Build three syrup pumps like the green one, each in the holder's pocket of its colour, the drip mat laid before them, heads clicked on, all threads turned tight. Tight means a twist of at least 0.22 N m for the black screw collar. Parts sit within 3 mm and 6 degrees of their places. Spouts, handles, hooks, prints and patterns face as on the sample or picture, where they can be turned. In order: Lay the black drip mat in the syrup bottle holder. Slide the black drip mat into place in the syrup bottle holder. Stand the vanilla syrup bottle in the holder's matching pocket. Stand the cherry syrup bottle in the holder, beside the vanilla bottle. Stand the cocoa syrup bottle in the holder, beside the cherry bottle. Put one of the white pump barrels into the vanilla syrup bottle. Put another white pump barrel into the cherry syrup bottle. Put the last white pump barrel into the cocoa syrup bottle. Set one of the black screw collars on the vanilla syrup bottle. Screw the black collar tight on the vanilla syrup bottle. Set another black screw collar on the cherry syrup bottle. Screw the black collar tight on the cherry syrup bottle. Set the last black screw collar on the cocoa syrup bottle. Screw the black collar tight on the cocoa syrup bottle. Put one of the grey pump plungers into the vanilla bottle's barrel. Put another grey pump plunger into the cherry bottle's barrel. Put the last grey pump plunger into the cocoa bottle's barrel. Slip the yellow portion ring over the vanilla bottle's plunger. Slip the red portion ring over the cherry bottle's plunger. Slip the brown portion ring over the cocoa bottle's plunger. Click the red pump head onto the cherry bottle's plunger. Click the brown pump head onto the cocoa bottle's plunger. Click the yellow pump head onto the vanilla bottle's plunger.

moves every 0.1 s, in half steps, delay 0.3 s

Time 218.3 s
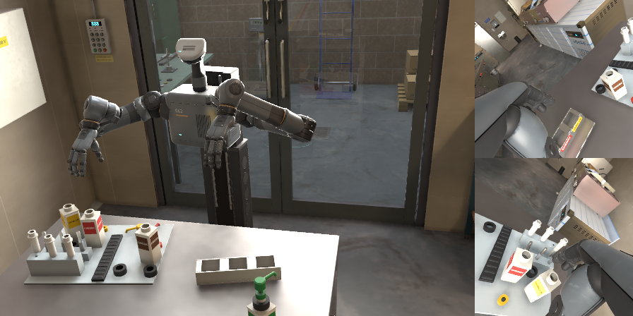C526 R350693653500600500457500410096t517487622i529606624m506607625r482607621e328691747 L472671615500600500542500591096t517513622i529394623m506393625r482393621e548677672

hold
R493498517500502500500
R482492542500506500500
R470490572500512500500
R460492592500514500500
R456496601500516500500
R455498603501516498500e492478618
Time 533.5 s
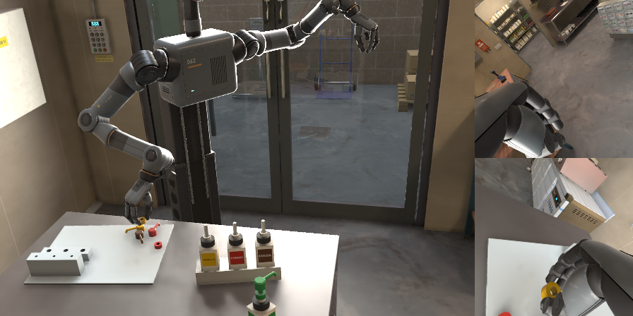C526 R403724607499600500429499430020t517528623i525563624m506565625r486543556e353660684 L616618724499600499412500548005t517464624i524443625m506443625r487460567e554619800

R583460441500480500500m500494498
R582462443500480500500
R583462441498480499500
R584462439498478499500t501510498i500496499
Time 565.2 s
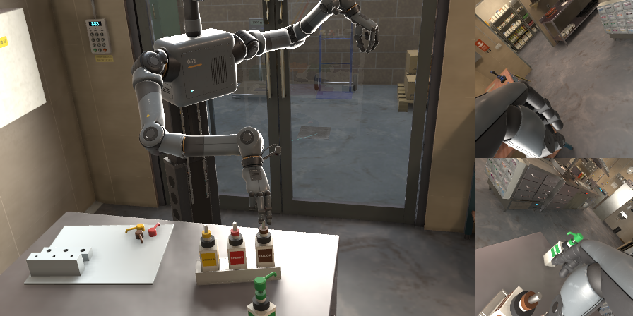C526 R504700567495600497513498401094t517490623i529604624m506596626r487540566e420660629 L616618724499600499412500548005t517464624i524443625m506443625r487460567e554619800

R478486512501494498500t500511502i500495501m500493500
R454478528501490498500t500517502i499489501m500488500
R428492544501488498500t500516501i499490500m500489500e410514513
R412512555503488499500t500511500i499493499m500488500
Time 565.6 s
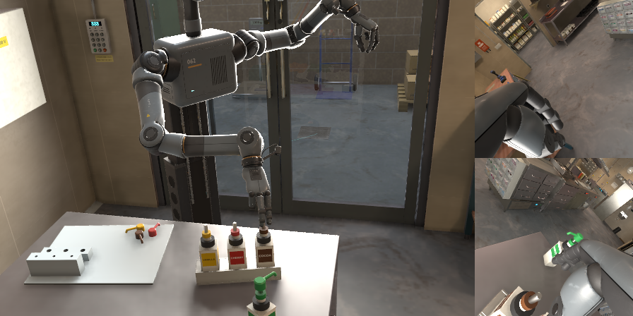C526 R504700567495600497513498401096t517487622i529604624m506607625r487540566e420660629 L616618724499600499412500548005t517464624i524443625m506443625r487460567e554619800

R404526560503490499500t500510500i499493499m500488500
R406532559502492501500i499490500m500488500
R410538556502494501500t500507500i499489500m500488500
R410540556502494501500i499490500m500495500e396494552
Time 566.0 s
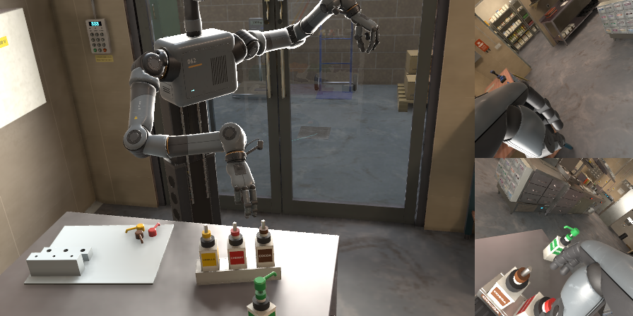C526 R491698575497600498521498402072t517505624i528592625m506594625r487540566e403663632 L616618724499600499412500548005t517464624i524443625m506443625r487460567e554619800

R412542556501494498500i500496500m500495500e400484554
R409544557501494498500t500503500i500497500e404476560
R409544557502494501500t500499500m500499500e411470563
R412544556502494501500t500504499i500496499m500497499r500500499e417464563
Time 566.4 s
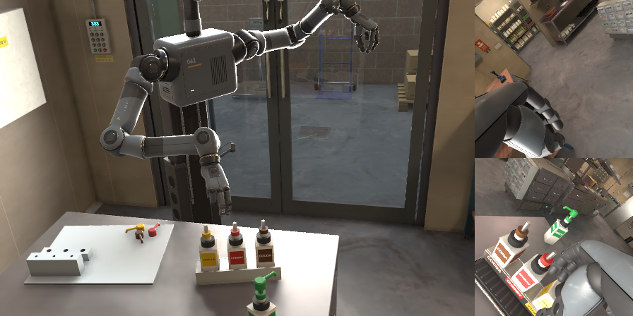C526 R471705588497600498526499404050t517513624i527580625m506580625r487540566e380665643 L616618724499600499412500548005t517464624i524443625m506443625r487460567e554619800

R412546555502494501500t500501500i500499500m500499500r500500501e424458564
R412548556502494501500t500503500i500498500m500498500r500500501e429452566
R412548555501494498500t500500501i500501500m500501500r500500501e438448565
R412548555501494498500t500501500e450450564
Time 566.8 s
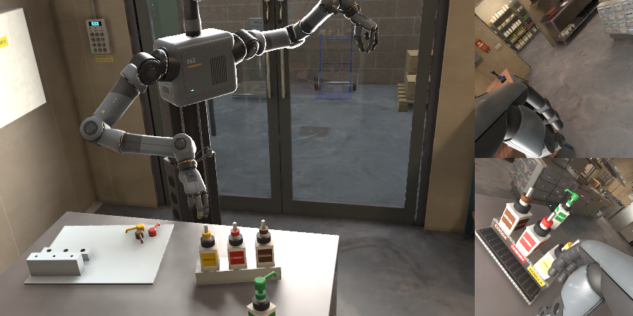C526 R451715600498600498531499405046t517515624i526577625m506578625r487540566e360658656 L616618724499600499412500548005t517464624i524443625m506443625r487460567e554619801

R412550555500494500500t500499500m500501500e455452566
R414550555500494500500
R412552555502494501500
R416552552502492501500
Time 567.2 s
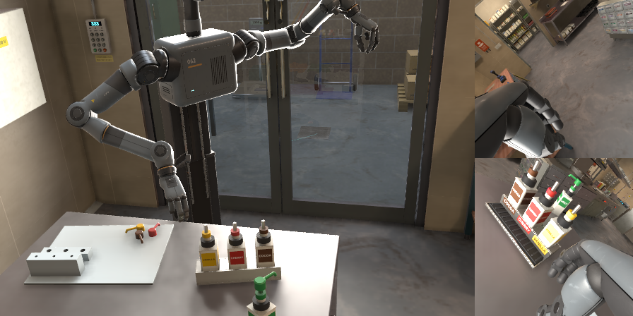C526 R432725612499600499536500407044t517517624i526576625m506577624r487540567e346647671 L616618724499600499412500548005t517464624i524443625m506443625r487460567e554619801

R424548548501492498500
R433542541501492498500
R450534531503492499500
R470524520502492501500
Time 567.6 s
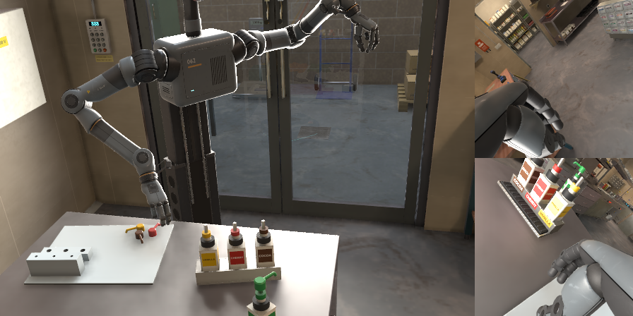C526 R414736624499600500541500409045t517516624i526577625m506577625r487540567e340640686 L616618724499600499412500548005t517464624i524443625m506443625r487460567e554619800

R486512507500494500500
hold
hold
hold
